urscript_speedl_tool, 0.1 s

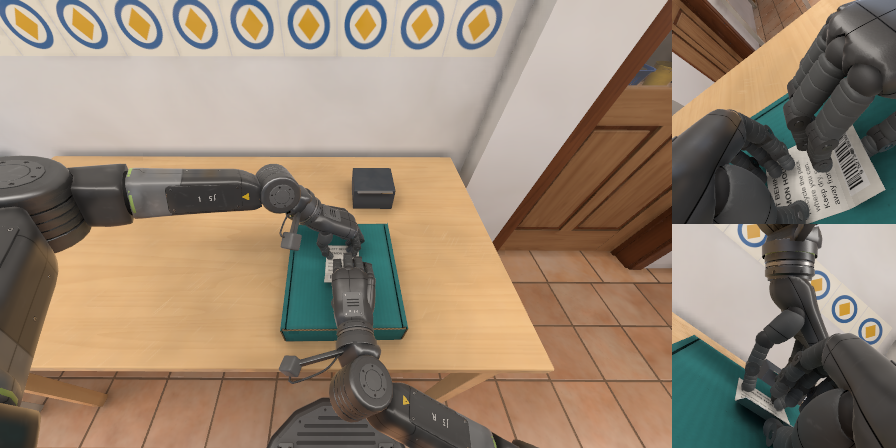R 12 484 286, -2 68 74, -2 -74 68, 19, tips 16 30 122, 21 65 125, 4 64 125, -12 62 121, -28 66 109. L 9 491 347, 3 100 0, -99 3 -13, 30, tips 16 -24 124, 21 -69 125, 4 -70 126, -13 -70 122, -27 -72 109. Base. Head 0 46. Camera 573, 0 75 66, 100 0 0

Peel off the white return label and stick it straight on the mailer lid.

speedl(in_tool([0.000, 0.000, 0.000, 0.00, 0.00, 0.00]), a=5) # right
rq_move(176) # right
set_thumb([0.000, 0.000, 0.000]) # right
set_index([0.000, 0.000, 0.000]) # right
set_middle([0.000, 0.000, 0.000]) # right
set_ring([0.000, 0.000, 0.000]) # right
set_little([0.000, 0.000, 0.000]) # right
speedl(in_tool([0.000, 0.000, 0.000, 0.00, 0.00, 0.00]), a=5) # left
rq_move(173) # left
set_thumb([0.000, 0.000, 0.000]) # left
set_index([0.000, 0.000, 0.000]) # left
set_middle([0.000, 0.000, 0.000]) # left
set_ring([0.000, 0.000, 0.000]) # left
set_little([0.000, 0.000, 0.000]) # left
set_base([0.000, 0.000, 0.00])
set_head([0.00, 0.00])
